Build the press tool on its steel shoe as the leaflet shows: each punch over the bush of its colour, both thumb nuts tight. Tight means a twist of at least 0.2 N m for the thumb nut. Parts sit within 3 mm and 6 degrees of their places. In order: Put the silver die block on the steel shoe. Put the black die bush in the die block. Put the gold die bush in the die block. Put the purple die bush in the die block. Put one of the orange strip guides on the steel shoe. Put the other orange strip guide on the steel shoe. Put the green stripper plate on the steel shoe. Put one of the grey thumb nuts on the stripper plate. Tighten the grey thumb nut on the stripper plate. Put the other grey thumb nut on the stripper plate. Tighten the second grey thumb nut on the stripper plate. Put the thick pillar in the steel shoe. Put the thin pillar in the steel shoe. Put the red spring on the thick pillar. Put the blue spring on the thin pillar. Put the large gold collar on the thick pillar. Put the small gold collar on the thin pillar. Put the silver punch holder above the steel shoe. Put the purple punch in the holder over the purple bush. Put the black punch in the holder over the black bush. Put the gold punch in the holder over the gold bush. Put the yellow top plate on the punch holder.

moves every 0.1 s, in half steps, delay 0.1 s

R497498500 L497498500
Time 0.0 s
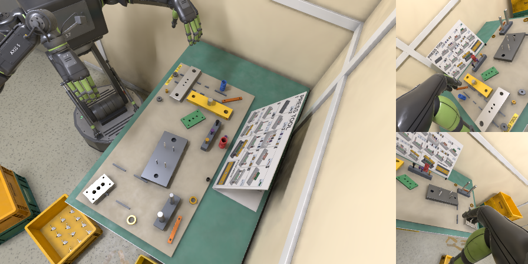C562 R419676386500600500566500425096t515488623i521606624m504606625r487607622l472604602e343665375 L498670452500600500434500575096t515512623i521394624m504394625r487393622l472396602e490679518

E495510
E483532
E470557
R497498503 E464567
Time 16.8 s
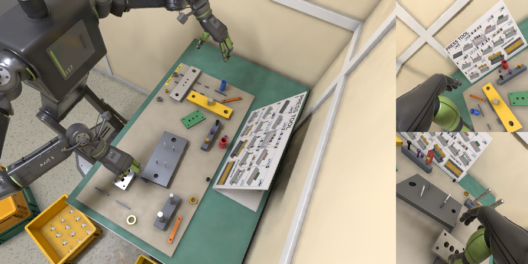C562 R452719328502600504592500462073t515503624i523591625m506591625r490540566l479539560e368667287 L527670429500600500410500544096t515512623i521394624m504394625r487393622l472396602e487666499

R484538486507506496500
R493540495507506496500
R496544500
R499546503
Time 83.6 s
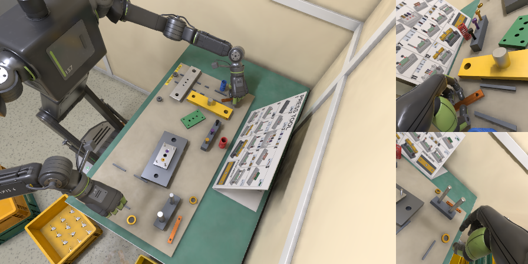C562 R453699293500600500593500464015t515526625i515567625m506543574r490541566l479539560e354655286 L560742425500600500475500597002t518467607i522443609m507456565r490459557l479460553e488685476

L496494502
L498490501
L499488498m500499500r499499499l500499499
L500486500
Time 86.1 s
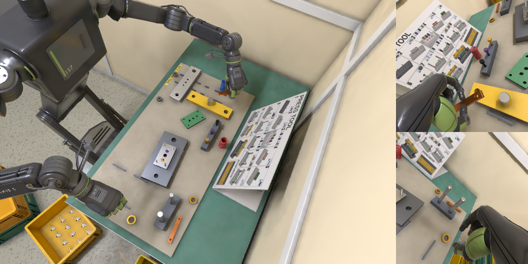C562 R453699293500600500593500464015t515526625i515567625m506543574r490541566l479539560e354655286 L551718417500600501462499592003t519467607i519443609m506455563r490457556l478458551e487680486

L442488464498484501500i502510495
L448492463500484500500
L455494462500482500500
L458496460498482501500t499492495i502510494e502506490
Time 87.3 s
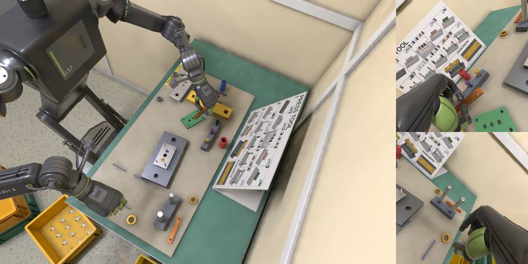C562 R453699293500600500593500464015t515526625i515567625m506543574r490541566l479539560e354655286 L522715389500600500429500570003t521468608i518444609m507455563r490457556l478458551e486688479

L463496456500484500500
L462496454500482500500t498493495i502511493
L462496454500482500500
L464496455500482500500
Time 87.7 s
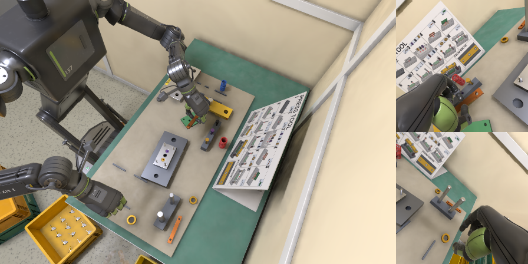C562 R453699293500600500593500464015t515526625i515567625m506543574r490541566l479539560e354655286 L514715379500600500420500560003t521468608i518444609m507455563r490457556l478458551e485691468

L464498455500482500500
L465498452500482500500
L466498454500484500500
L464498455500484500500
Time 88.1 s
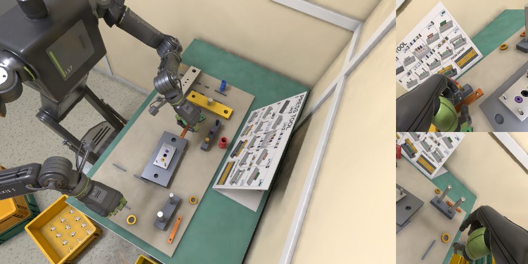C562 R453699293500600500593500464015t515526625i515567625m506543574r490541566l479539560e354655286 L506715368500600500412500548003t520468608i518444609m507455563r490457556l478458551e484693454

L465498457500484500500e489496441
L465500457500486500500
L468506458500488500500
L469512455500488500500t497493494
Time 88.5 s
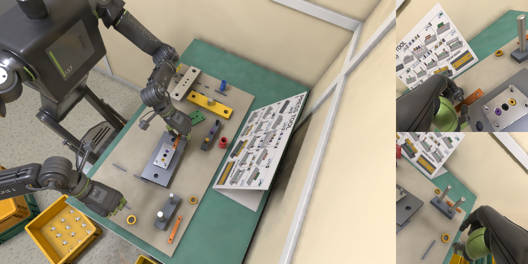C562 R453699293500600500593500464015t515526625i515567625m506543574r490541566l479539560e355655286 L499716358500600500408500538003t520468608i518444609m507455563r490457556l478458551e481693441

L468516453499488498500
L469518455499488498500
L476516465500490500500e487488460
L484510477500494500500e500478473
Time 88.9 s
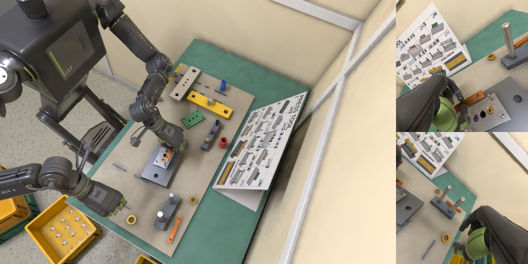C562 R453699293500600500593500464015t515526625i515567625m506543574r490541566l479539560e355655286 L492720347500600500404500530003t519468607i518444609m507455563r490457556l478458551e475694430

L493504490e502484486
Le501494493
L499496503
hold
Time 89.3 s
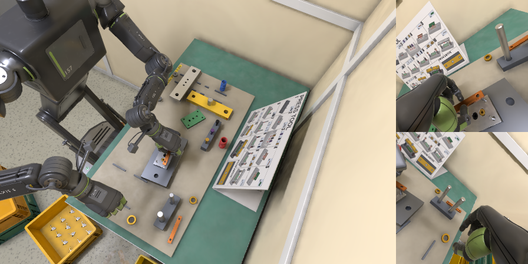C562 R453699293500600500593500464015t515526625i515567625m506543574r490541566l479539560e355655286 L491721345500600500404500528003t519468607i518444609m507455563r490457556l478458551e475691426

hold
hold
L499500503497502504500
L499500503496504504500
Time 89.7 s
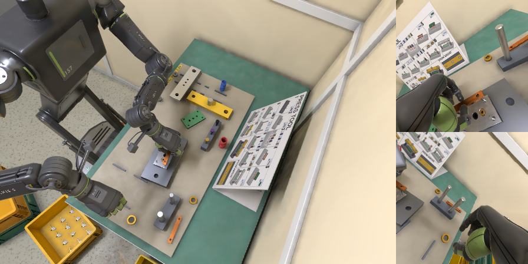C562 R453699293500600500593500464015t515526625i515567625m506543574r490541566l479539560e355655286 L491721345500600500404500528003t519468607i518444609m507455563r490457556l478458551e475691426

L501500502496504504500
L501500502496504506500
L502500504496506506500
L500500504496506504500
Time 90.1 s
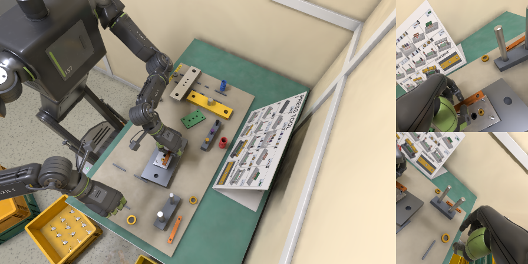C562 R453699293500600500593500464015t515526625i515567625m506543574r490541566l479539560e355655286 L491722344496600497405497531003t519468607i518444609m507455563r490457556l478458551e476692428

L499500503
hold
hold
hold
Lt497493495
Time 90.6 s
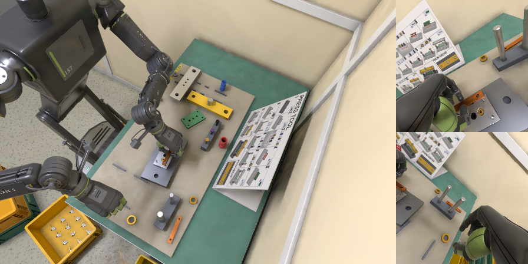C562 R453699293500600500593500464015t515526625i515567625m506543574r490541566l479539560e355655286 L491722344494600496406496533003t519468607i518444609m507455563r490457556l478458551e476693430

L499498503
L499500503
L499504503
L499504503
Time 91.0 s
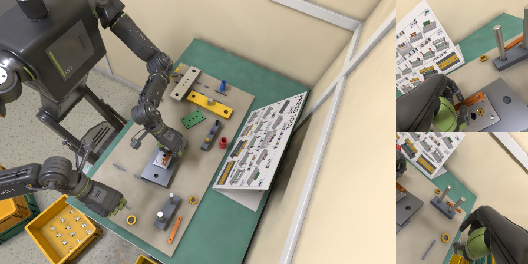C562 R453699293500600500593500464015t515526625i515567625m506543574r490541566l479539560e355655286 L491722344494600496406496533003t517467607i518443609m507455563r490457556l478458551e476693430

L501504502
L501504502
L499502503
L499502503
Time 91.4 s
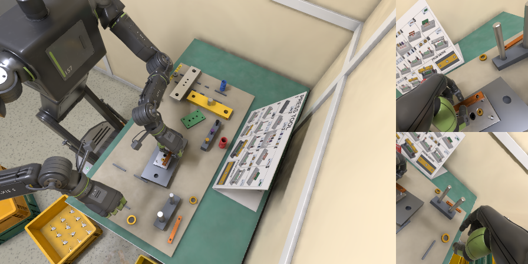C562 R453699293500600500593500464015t515526625i515567625m506543574r490541566l479539560e355655286 L491724344494600496406496533003t516467607i518444609m507455563r490457556l478458551e476693430

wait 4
L500498504
hold
hold
L498498505
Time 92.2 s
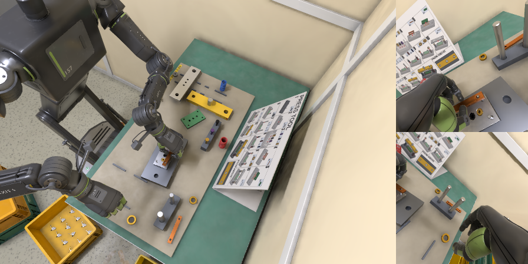C562 R453699293500600500593500464015t515526625i515567625m506543574r490541566l479539560e355655286 L491724344494600496406496533003t516467607i518444609m507455563r490457556l478458551e476693430

L498500505
L499502507
L499504507
L501508506
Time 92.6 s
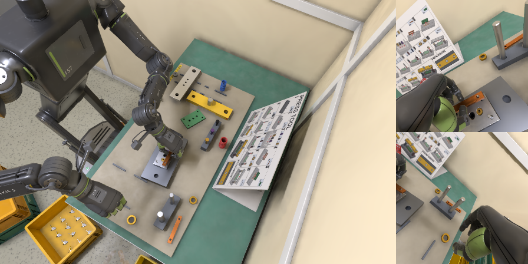C562 R453699293500600500593500464015t515526625i515567625m506543574r490541566l479539560e355655286 L491725344494600495406496533003t517467607i519444609m507455563r490457556l478458551e476694430

L500510504
L500510504
L499508507
L499508507
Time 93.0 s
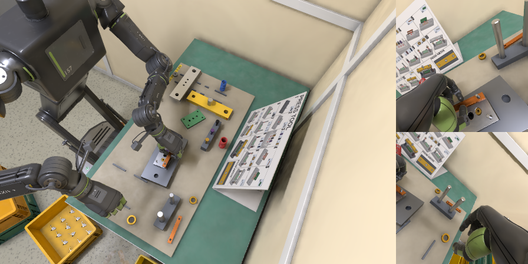C562 R453699293500600500593500464015t515526625i515567625m506543574r490541566l479539560e355655286 L491726344494600495406496533003t517467607i519444609m507455563r490457556l478458551e475694430

L501508506
hold
hold
hold
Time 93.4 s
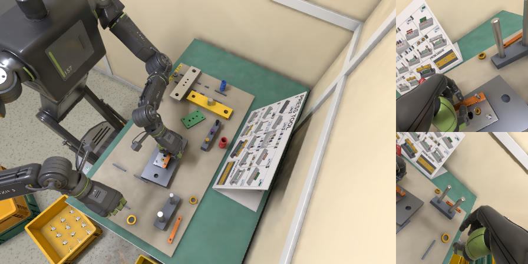C562 R453699293500600500593500464015t515526625i515567625m506543574r490541566l479539560e355655286 L491726344494600495406496533003t517467607i519444609m507455563r490457556l478458551e475694430

hold
L502502508
L502500508
L502498508
L501492506498498501500
L501490506495498503500
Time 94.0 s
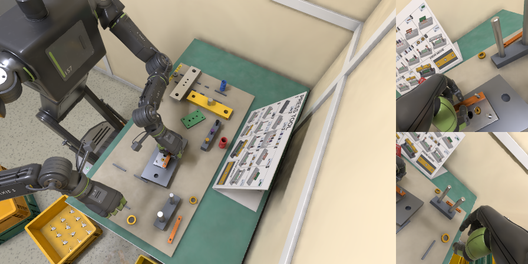C562 R453699293500600500593500464015t515526625i515567625m506543574r490541566l479539560e355655286 L491727344494600496406496533003t517467607i519444609m507455563r490457556l478458551e475695431

L502492508493498504500
L502492508492496502500
L501492506492496502500
L501494506491498504500
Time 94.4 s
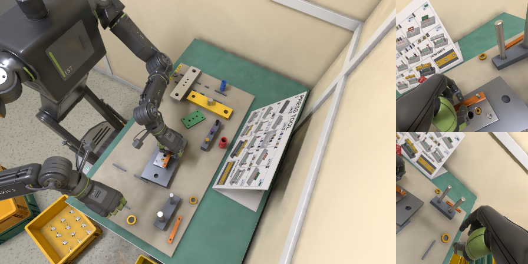C562 R453699293500600500593500464015t515526625i515567625m506543574r490541566l479539560e355655286 L491726345492599491405495532003t517467608i519444609m507455563r490457556l478458551e475696432

L501496506493498504500
L500496504496498502500t500493494
hold
hold
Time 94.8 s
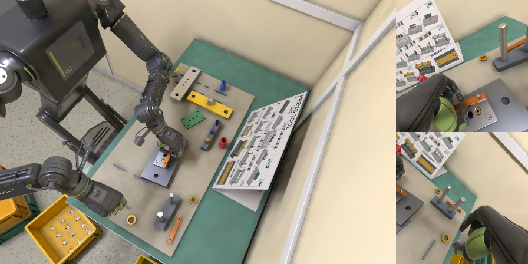C562 R453699293500600500593500464015t515526625i515567625m506543574r490541566l479539560e355655286 L491726345490599487405495531003t517467607i519444609m507455563r490457556l478458551e475697434

L502498504
hold
L502498504
L500498504
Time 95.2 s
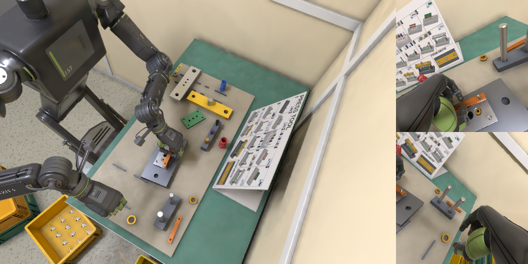C562 R453699293500600500593500464015t515526625i515567625m506543574r490541566l479539560e355655286 L491726345490599487405494531003t517467607i519444609m507455563r490457556l478458551e475697434

L500500504
L502500504
hold
hold
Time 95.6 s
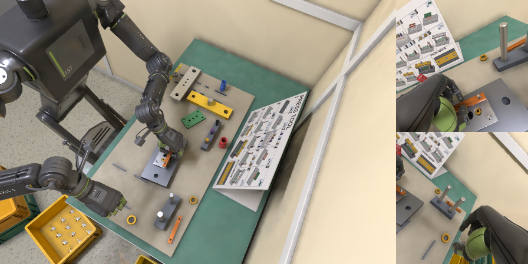C562 R453699293500600500593500464015t515526625i515567625m506543574r490541566l479539560e355655286 L491726345490599487405494530003t517467607i519444609m507455563r490457556l478458551e475697434

L500498504497500499500
L499498503496500500500
L497500504496500502500
L498502505496500502500
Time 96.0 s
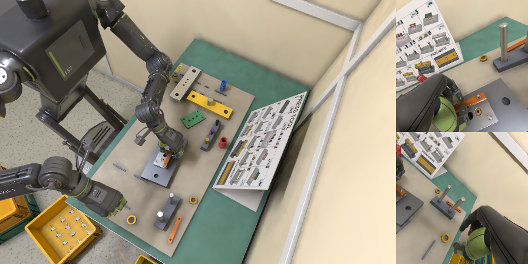C562 R453699293500600500593500464015t515526625i515567625m506543574r490541566l479539560e355655286 L491726345490598485405495531003t517467607i519444609m507455563r490457556l478458551e475697435

L500502504496500502500
L499502503495500503500
L497502504495500503500
L497500504496500500500
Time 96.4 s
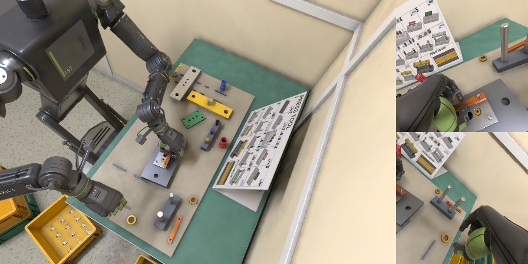C562 R453699293500600500593500464015t515526625i515567625m506543574r490541566l479539560e355655286 L491727345488598482405494531003t517467607i519444609m507455563r490457556l478458551e474699436

L500500504496500500500
hold
hold
hold
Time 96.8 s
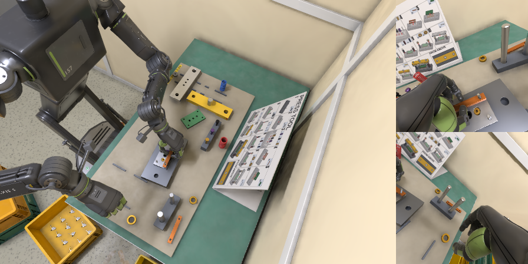C562 R453699293500600500593500464015t515526625i515567625m506543574r490541566l479539560e355655286 L491728345488597479405495531003t517467607i519444609m507455563r490457556l478458551e474700437

L500502504
L500504504
hold
Lt501493494i502510494
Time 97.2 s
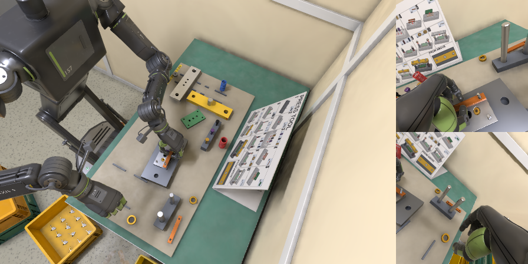C562 R453699293500600500593500464015t515526625i515567625m506543574r490541566l479539560e355655286 L491729345488597480405495531003t517467607i519444609m507455563r490457556l478458551e474700438

hold
hold
L499498503t500495496i501508495
Lt500498499i500503498
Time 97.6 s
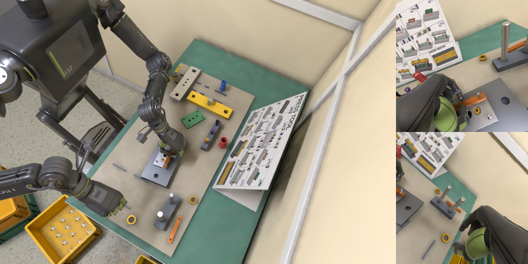C562 R453699293500600500593500464015t515526625i515567625m506543574r490541566l479539560e355655286 L491729345488597480405495531002t518467607i519444609m507455563r490457556l478458551e474700438

Lt500501500i500499500
Lt500504501i500497500
Lt500506501i500494500
Lt500507500i499489499m500501505r500500503l501502503
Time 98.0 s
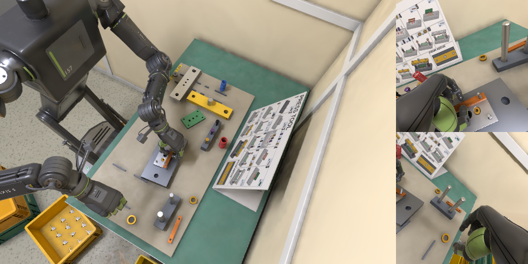C562 R453699293500600500593500464015t515526625i515567625m506543574r490541566l479539560e355655286 L491729345488597480405495531006t518469607i519442609m507455563r490457556l478458551e474700438

Lt499503499i498492499m500502507r500501504l500501503
Lm500502508r500502507l501502505
Lm500500506l500501503
Lr500499503
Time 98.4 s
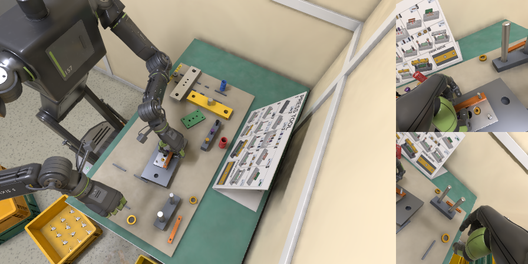C562 R453699293500600500593500464015t515526625i515567625m506543574r490541566l479539560e355655286 L491729345488597480405495531014t517474607i517433608m507457571r490459562l479460555e474700438

Lm500500502r500500502l500500502
Lr500500502
hold
Lr500501501l500500502
Lr500501501
L499494503
L499478503l501501501
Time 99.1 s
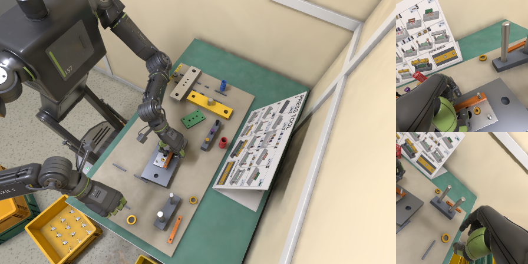C562 R453699293500600500593500464015t515526625i515567625m506543574r490541566l479539560e355655286 L491729345488597480405495531014t517474607i517432608m507457574r490460566l478460559e474700438

L502460504e514482493
L504446507e520476495
L506442513502504499500
L508452521503514496500
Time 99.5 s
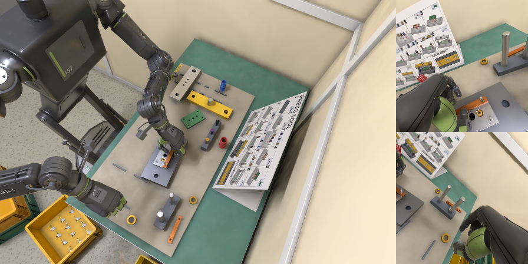C562 R453699293500600500593500464015t515526625i515567625m506543574r490541566l479539560e355655286 L491722345488597479405495531014t517474607i517432608m507457574r490460566l479461560e476697437

L509466527505524493500
L513474536507528492500
L518476545507530492500
L522478554507530492500
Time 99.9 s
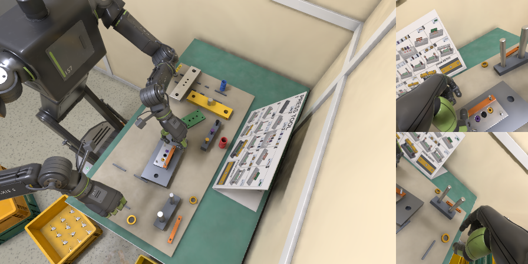C562 R453699293500600500593500464015t515526625i515567625m506543574r490541566l479539560e355655286 L494714351490598485411497545014t517474607i517432608m507457574r490460566l479461560e481693441

L525482564507528492500
L527486573507528492500
L530488583507530492500
L535490590507530492500e516476592
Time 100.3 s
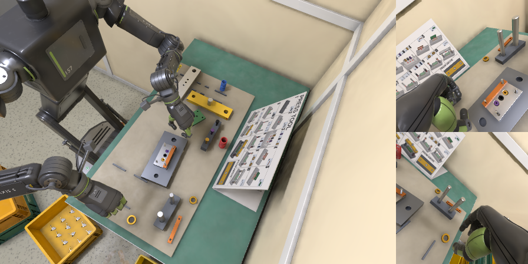C562 R453699293500600500593500464015t515526625i515567625m506543574r490541566l479539560e355655286 L500710364494600493423500563014t517474607i517432608m507457574r490460566l479461560e486690455

L538492591507528492500
L532494578506522495500
L521496561504516496500
L511498535
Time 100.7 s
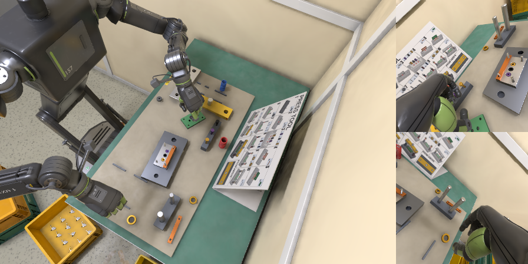C562 R453699293500600500593500464015t515526625i515567625m506543574r490541566l479539560e355655286 L508709383499600499437500578014t517474607i517432608m507457574r490460566l479461560e488686475

hold
hold
L500498500
hold
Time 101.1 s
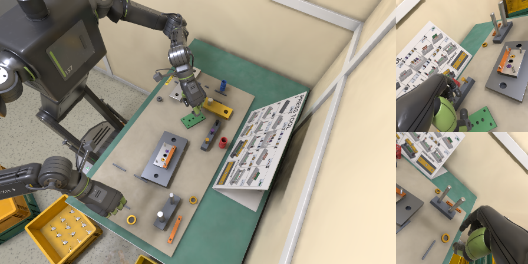C562 R453699293500600500593500464015t515526625i515567625m506543574r490541566l479539560e354655286 L509709387500600500440500580014t517474607i517432608m507457574r490460566l479461560e488685479

Rt500496500i500506501m500500504
Rt500485501i500518502m499504521
Rt500472501i506529501m498525543
Rt500468498i506527498m498549544
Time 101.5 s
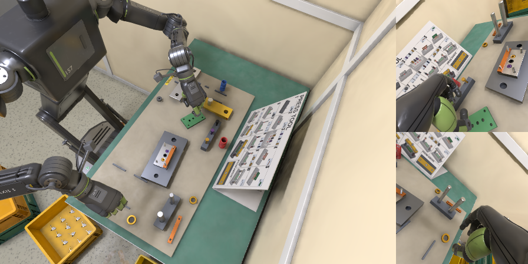C562 R453699293500600500593500464024t515521625i515576627m506543582r490541566l479539560e355655286 L509709387500600500440500580014t517474607i517432608m507457574r490460566l479461560e488685479

Rt500477497i506519497m501556526
Ri504509497m502535506
Ri503504499m502517500
hold
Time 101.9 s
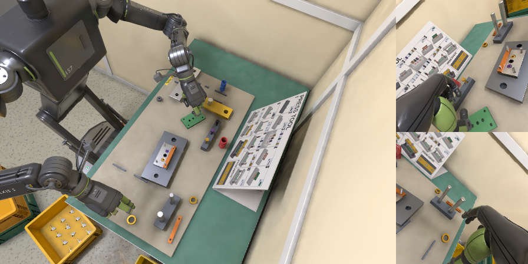C562 R453699293500600500593500464096t515489623i522605624m505600626r490541566l479539560e355655286 L509709387500600500440500580014t517474607i517432608m507457574r490460566l479461560e488685479

Rm500503500
hold
hold
R501498502t500502501i500498501m500499500
R511496495t500518502i500485501m500488500
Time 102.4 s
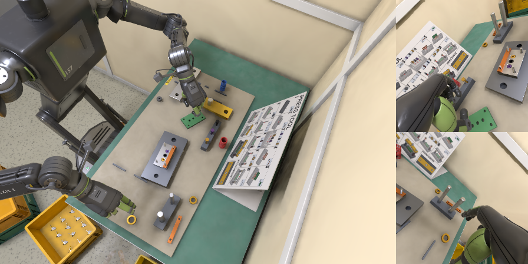C562 R453699293500600500593500464096t515488623i524606624m506606625r490541566l479539560e355655286 L509709387500600500440500580014t517474607i517432608m507457574r490460566l479461560e488685479

R523492484t500517502i500489501
R541492475t500512500i500490500m500489500e542506495
R553492467t500508500i500490500m500488500e553508494
R557492465t500511500i500489500m500488500e558510496
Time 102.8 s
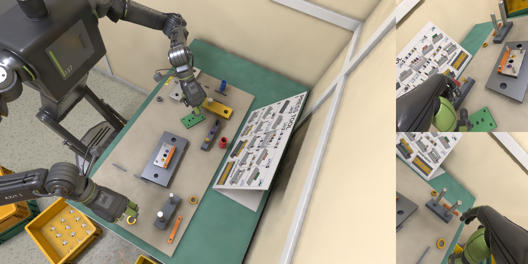C562 R460698289500600500593500464072t515505625i524591626m506592625r490541566l479539560e360656286 L509708387500600500440500580014t517474607i517432608m507457574r490460566l479461560e488684479

R554492469t500512500i500490500m500488500
R553490472t500509500i500489500m500488500
R555496471t500509500i500488500m500488500
R557500472t500509500i500488500m500488500
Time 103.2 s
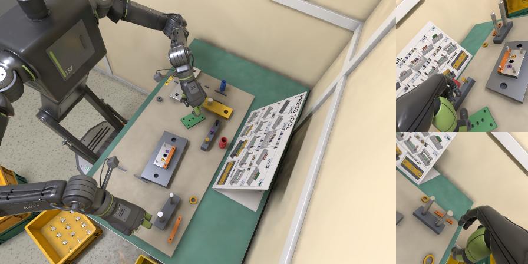C562 R472697281500600500593501464043t515518625i524576626m506576626r490541566l479539560e372659285 L509709387500600500440500580014t517474607i517432608m507457574r490460566l479461560e488685479

R560502473t500505500i500493500m500495500
R566506472501500497500t500505500i500496500m500496500
R571512472504500498500t500504499i500497499m500497499l500500499
R565520474t501509498i499495499m500495499r500500498l500500498
